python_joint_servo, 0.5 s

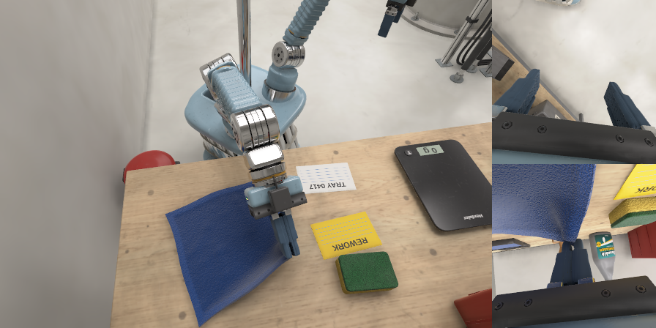R joints 17 13 -14 51 -14 50 -1, 552 -637 975, 68 -46 -57, 57 82 0, 4. L joints -23 11 2 63 -20 113 18, 425 202 947, 0 0 -100, 0 100 0, 94. Torso joints 252. Camera 593 -801 1477, -35 44 -83, 80 60 -3
right.servo_j([0.297, 0.224, -0.242, 0.892, -0.236, 0.876, -0.019])
right.gripper.move(0.004)
left.servo_j([-0.398, 0.198, 0.038, 1.098, -0.353, 1.976, 0.316])
left.gripper.move(0.094)
torso.move(0.252)

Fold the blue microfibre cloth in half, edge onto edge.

right.servo_j([0.138, -0.088, -0.199, 1.301, -0.536, 0.848, 0.216])
right.gripper.move(0.000)
left.servo_j([-0.397, 0.199, 0.037, 1.097, -0.353, 1.975, 0.316])
